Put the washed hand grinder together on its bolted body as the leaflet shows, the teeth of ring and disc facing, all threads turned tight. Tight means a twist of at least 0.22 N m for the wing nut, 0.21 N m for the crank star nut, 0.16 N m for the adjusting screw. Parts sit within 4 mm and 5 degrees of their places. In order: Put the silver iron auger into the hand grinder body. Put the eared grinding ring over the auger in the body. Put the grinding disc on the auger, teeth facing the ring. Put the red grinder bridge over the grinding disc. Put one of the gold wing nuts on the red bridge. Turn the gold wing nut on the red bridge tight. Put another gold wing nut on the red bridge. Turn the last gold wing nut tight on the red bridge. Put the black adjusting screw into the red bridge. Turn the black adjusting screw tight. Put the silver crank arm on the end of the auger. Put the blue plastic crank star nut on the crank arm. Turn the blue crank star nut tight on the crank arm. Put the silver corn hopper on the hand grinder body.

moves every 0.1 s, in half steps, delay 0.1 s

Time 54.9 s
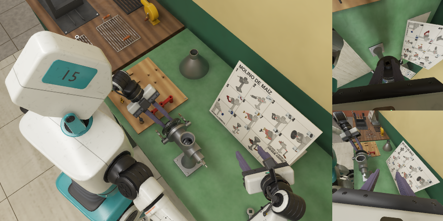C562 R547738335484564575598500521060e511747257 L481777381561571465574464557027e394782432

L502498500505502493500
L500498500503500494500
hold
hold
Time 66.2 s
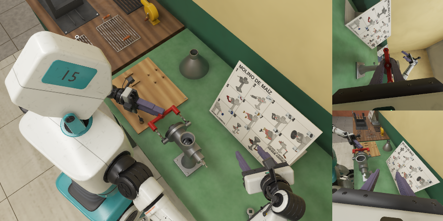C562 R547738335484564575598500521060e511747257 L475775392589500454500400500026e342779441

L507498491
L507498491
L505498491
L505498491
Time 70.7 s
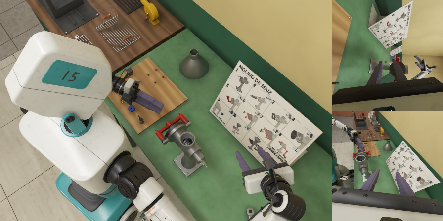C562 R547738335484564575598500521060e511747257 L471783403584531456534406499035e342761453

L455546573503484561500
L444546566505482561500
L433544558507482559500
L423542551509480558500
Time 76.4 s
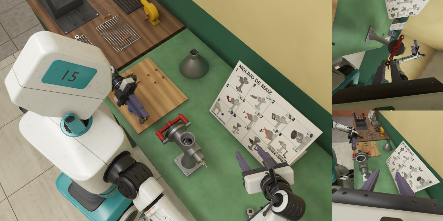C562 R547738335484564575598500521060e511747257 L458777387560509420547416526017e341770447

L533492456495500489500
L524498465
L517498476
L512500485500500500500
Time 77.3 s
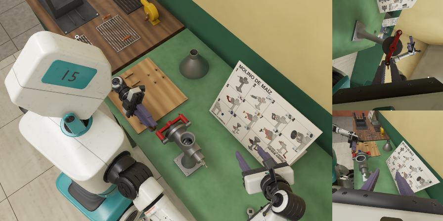C562 R547738335484564575598500521060e511747257 L466775376560500420540414530017e351779443

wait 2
L502500496500500498500
L505500495
L505500493
L507500491
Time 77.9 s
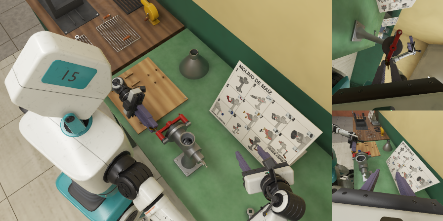C562 R547738335484564575598500521060e511747257 L466775375560500420540413530017e352780442

L507500491
L507500493
L505500493
L505502495
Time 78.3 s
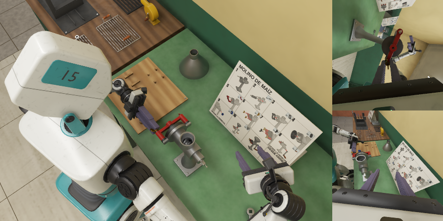C562 R547738335484564575598500521060e511747257 L467775374560500420539413530017e353780442

hold
L500500500
hold
L502500498500500500500
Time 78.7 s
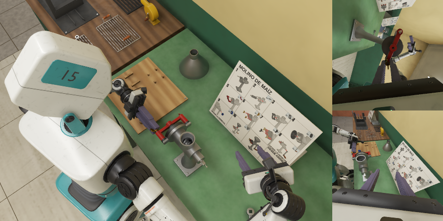C562 R547738335484564575598500521060e511747257 L467775374560500420539413530017e353780442

hold
hold
hold
L500502498529500461500
L500502498560500421500
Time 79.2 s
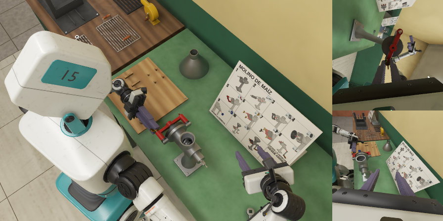C562 R547738335484564575598500521060e511747257 L467775374560500420539413530017e354780442

L500502498572500406500
L500502498572500406500
L500502498574500404500
L500502498574500404500
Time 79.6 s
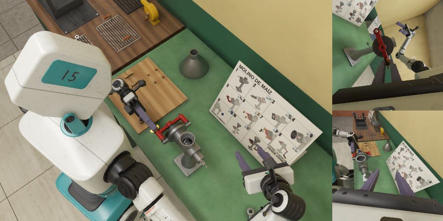C562 R547738335484564575598500521060e511747257 L468775374560500420478404484017e353786436

L500502498572500406500
L500502498567500411519
L500504498543500445500
hold
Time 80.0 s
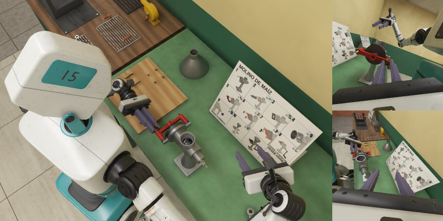C562 R547738335484564575598500521060e511747257 L468775374560500420427460445017e354791430

L500504498502500498500
hold
L500498500
hold
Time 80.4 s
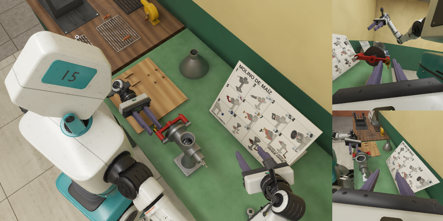C562 R547738335484564575598500521060e511747257 L468776373560501420424470443036e354792429

hold
hold
L498502514
L497506526
L498516520493500507500
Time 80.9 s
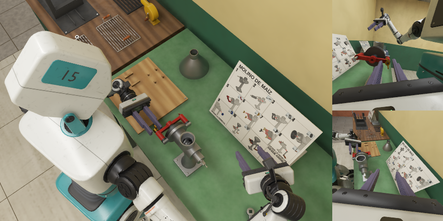C562 R547738335484564575598500521060e511747257 L467776374560501420424470442036e354792429

L501526506486500516500
L498536498485500520500
L497540496485500520500
L505528505485500520500
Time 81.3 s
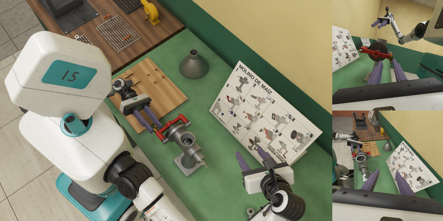C562 R547738335484564575598500521060e511747257 L467781377560500420427459445036e352792429

L520512515485500520500
L526504519485500520500
L524498517485498520500
L517480512485498520500
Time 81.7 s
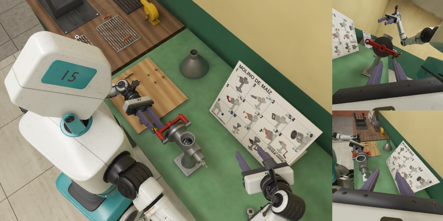C562 R547738335484564575598500521060e511747257 L470785379560501420435442451036e355792429

L511464509485500520500
L513460510483500520500
L511466507483498520500
L495476495485500520500
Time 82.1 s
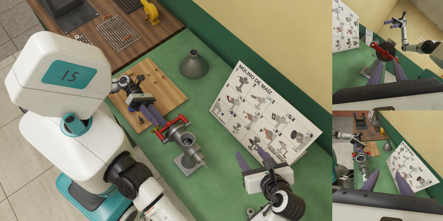C562 R547738335484564575598500521060e511747257 L473779381560501420445427458036e358789434

L478484483486500518500
L472488479484500518500
L471496476483500520500
L470516478483500520500
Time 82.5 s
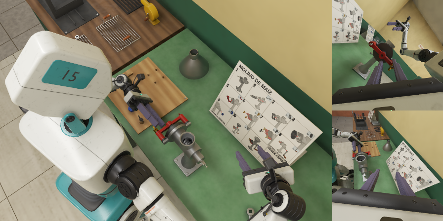C562 R547738335484564575598500521060e511747257 L470775379560501420457416467036e356787436

L469534476484502518500
L467536474485502520500
L470532478485502520500
L489528493485500520500
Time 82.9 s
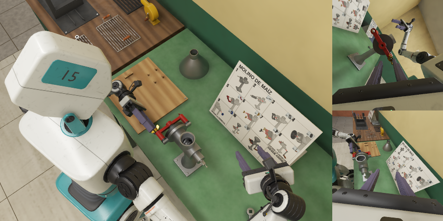C562 R547738335484564575598500521060e511747257 L464780374560500420471407478036e349787434

L507530505485500520500
L517526512485500520500
L518518514485500520500
L524500519485500520500
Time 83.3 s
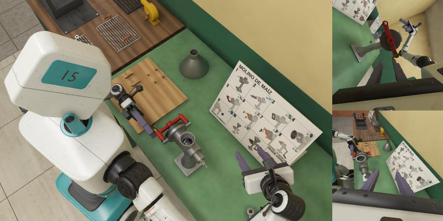C562 R547738335484564575598500521060e511747257 L464786374560500420486402489036e348788433

L530484522485500520500
L531482524485498520500
L528484521485498520500
L509478507486500518500
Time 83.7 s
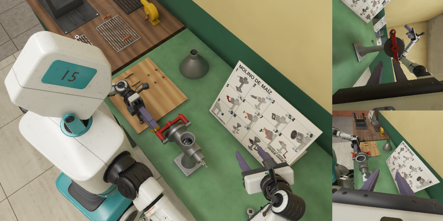C562 R547738335484564575598500521060e511747257 L470784378560501420501400500036e354786437

L495470495486500518500
L485468488483498520500
L482472486483498520500
L471486476484500518500
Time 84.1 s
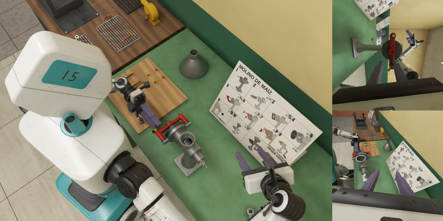C562 R547738335484564575598500521060e511747257 L470779378560501420516402511036e354783440

L463498471486502518500
L471502476491502511500
L487502490
hold
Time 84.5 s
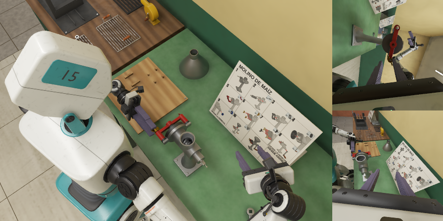C562 R547738335484564575598500521060e511747257 L464777373561501421528406521036e349781441

L500502500
L498502498500500502500
L485498488495500509500
L472498479488502517500
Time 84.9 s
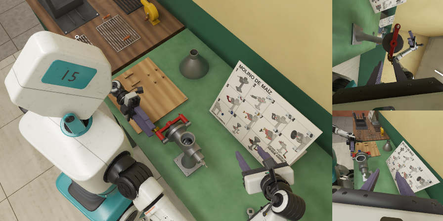C562 R547738335484564575598500521060e511747257 L463777373561500421528406521036e349781441

L478510483486500518500
L489528493485500520500
L496532498485500520500
L504528502485500520500
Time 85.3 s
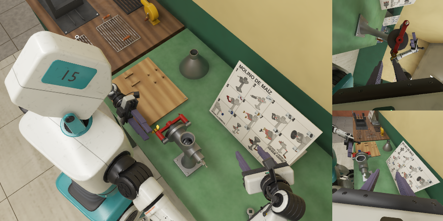C562 R547738335484564575598500521060e511747257 L459779370561501420540414530036e345780441

L517518512483500520500
L530514522485500520500
L533516526485500520500
L529512524485500520500
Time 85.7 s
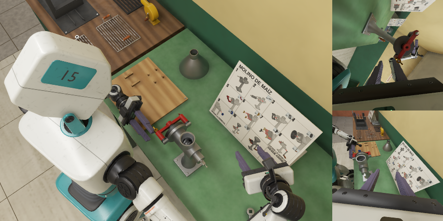C562 R546738335484564575598500521060e511747257 L462784372560500420553425539036e348781441

L518492514485500520500
L513472508485498520500
L507464505485498520500
L502464500485500520500
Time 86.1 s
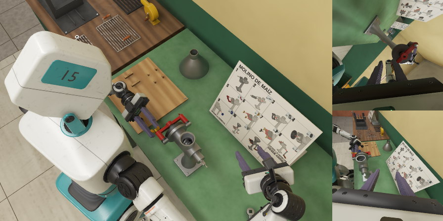C562 R547738335484564575598500521060e511747257 L467782375560501420563439547036e352779443

L487464490485500520500
L472464479483500520500
L469462476484500518500
L472468479484500518500
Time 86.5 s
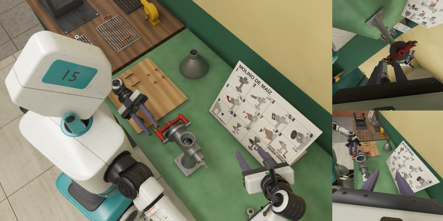C562 R547738335484564575598500521060e511747257 L464775373560501420572455554036e351773448

L478490483486500518500
L478510481485502520500
L480520483483502520500
L485524488483500520500
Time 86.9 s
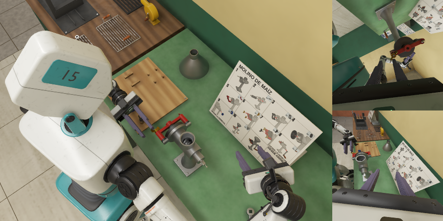C562 R547738335484564575598500521060e511747257 L459772370561501420577472558036e348769449

L502530500485500520500
L515536512485502520500
L517540512485500520500
L515534512485500520500
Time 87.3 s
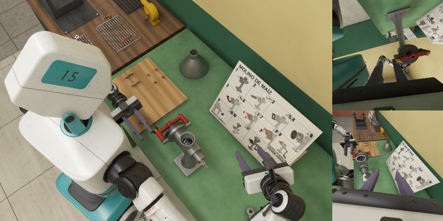C562 R547738335484564575598500521060e511747257 L459778369560501420580491560036e348771448

L516512514485500520500
L524490519485500520500
L526480519485498520500
L522476517485498520500
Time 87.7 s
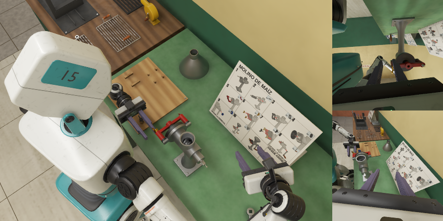C562 R547738335484564575598500521060e511747257 L463781372560500420580510559035e351771449

L509462507485500520500
L498452498486500518500
L493454493
L493470493498500502500
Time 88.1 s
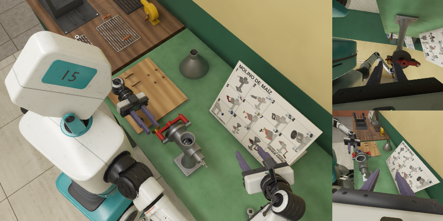C562 R547738335484564575598500521060e511747257 L465773374560501420576529558036e354766453

L504502502
L513530508
L518532502
L517520492
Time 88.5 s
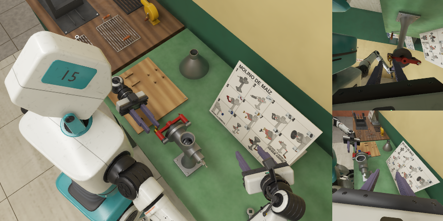C562 R547738335484564575598500521060e511747257 L466773374560501420576530557036e355765453

L511508489
hold
hold
hold
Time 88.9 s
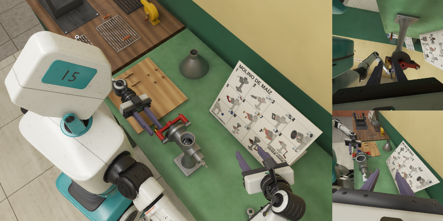C562 R547738335484564575598500521060e511747257 L468775373560501420576530557036e357767452

L500500500500500502464
hold
L500500500500500500500
hold
hold
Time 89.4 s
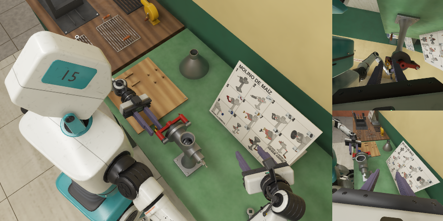C562 R547738335484564575598500521060e511747257 L468775373560501420576531557023e358767452

hold
L500500502510500487500
L500500502526500465500
L500500502536500450500
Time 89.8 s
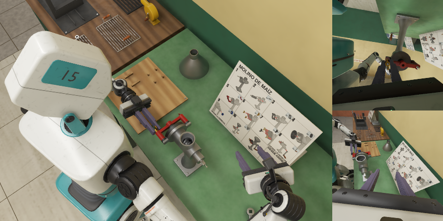C562 R547738335484564575598500521060e511747257 L468775373560501420577527558017e357767452

L500500502541500446500
L500500502541500446500e490528481
L500500502541500446500
L500500500541500446500
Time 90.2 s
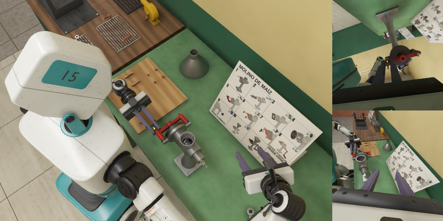C562 R547738335484564575598500521060e511747257 L468775373560501420578478559017e356772449

L500500500541500446500
L498500500541500446500
L498500500541500446500
L498500500541500446500
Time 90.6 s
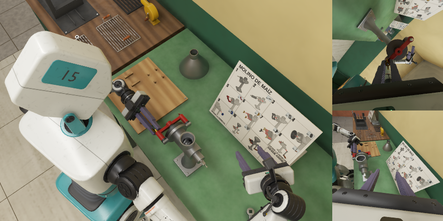C562 R547738335484564575598500521060e511747257 L468775373561501421559433545017e355777445

L498500500541500446500
L498502500541500446500
L498502500541500444500
L498502500541500444500
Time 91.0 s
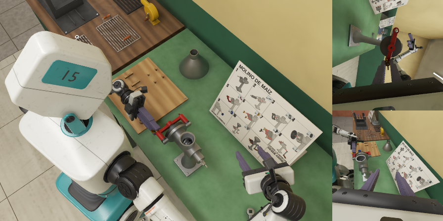C562 R547738335484564575598500521060e511747257 L469775373561500421526405519017e354781441

L498502500543500445500
L498502500543500447500
L498502500541500446500
L500502500541500446500
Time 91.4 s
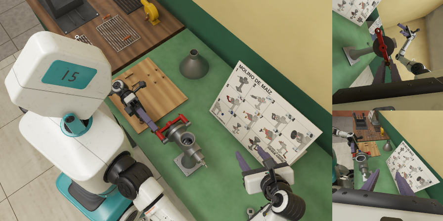C562 R547738335484564575598500521060e511747257 L468775373561500421485402489016e353786437

L500502502543500445500
L500502502543500445500
L500502502543500445500
L500502502538500450500
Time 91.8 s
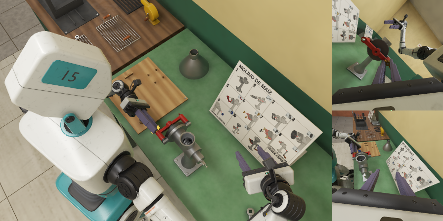C562 R547738335484564575598500521060e511747257 L468775373561499421450422462016e353789433

L500502502529500463500
L500500500493500507500
L500500500486500518500
hold
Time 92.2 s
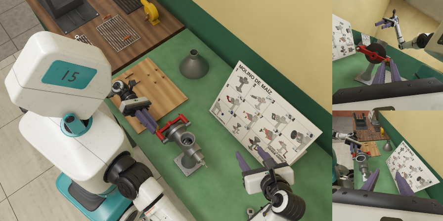C562 R547738335484564575598500521060e511747257 L468775373561499421437438453016e354791431

hold
hold
L500500502505500495500
L500500500510500487500
L500500500510500487500
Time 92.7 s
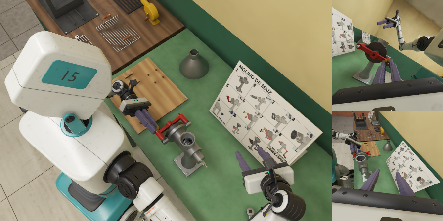C562 R547738335484564575598500521060e511747257 L468775373561499420438437453016e354790431

L500500500
hold
hold
L500500500502500496518
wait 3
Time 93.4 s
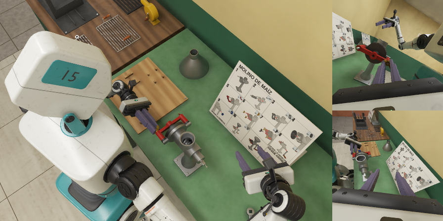C562 R547738335484564575598500521060e511747257 L468775373561499421436440452016e354791431

hold
hold
L493500509
L483500524
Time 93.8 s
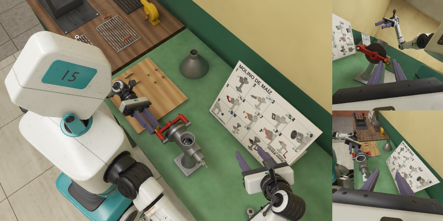C562 R547738335484564575598500521060e511747257 L468775373561499421435442451034e354791431

L467504544506500501500
L450512565518500502500
L439526575534502504500
L436538581550506504500
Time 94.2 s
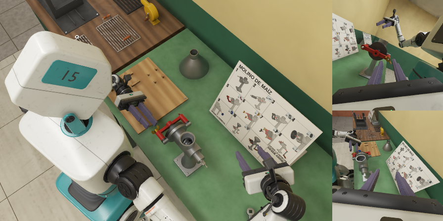C562 R547738335484564575598500521060e511747257 L461776382561504421436444447034e346787434

L436546583562510505500
L435548585564512508500
L433548585563514510500
L431548586563518510500
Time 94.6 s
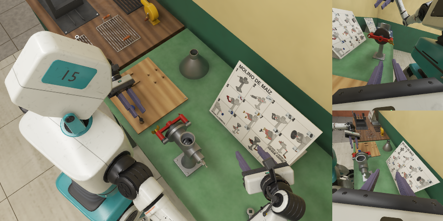C562 R547738335484564575598500521060e511747257 L447785400556539427434468432034e336772444

L431546588561522511500
L431544588559524515500
L431544590558526517500
L429542590556528517500
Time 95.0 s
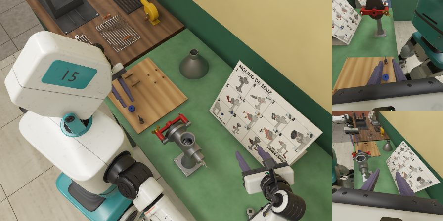C562 R547738335484564575598500521060e511747257 L432795419541573445425493434034e331760448

L429542590554530521500
L429540592553532525500
L433536587548532524500
L441530575540528523500
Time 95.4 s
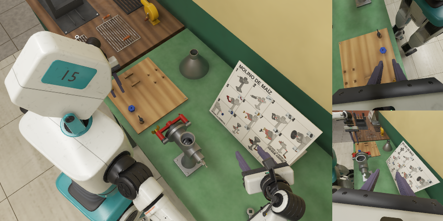C562 R547738335484564575598500521060e511747257 L417804439520594473412505452034e330754451

L453522559532522520500
L467516544524516515500
L476512529517512512500
L486508518509508507500
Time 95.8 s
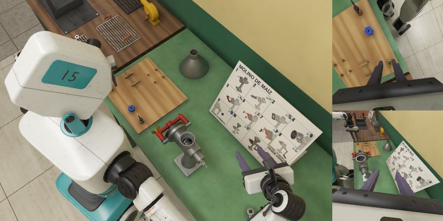C562 R547738335484564575598500521060e511747257 L406809452504600495405502469034e329752451

L493504509
L498502504502500502500
hold
hold
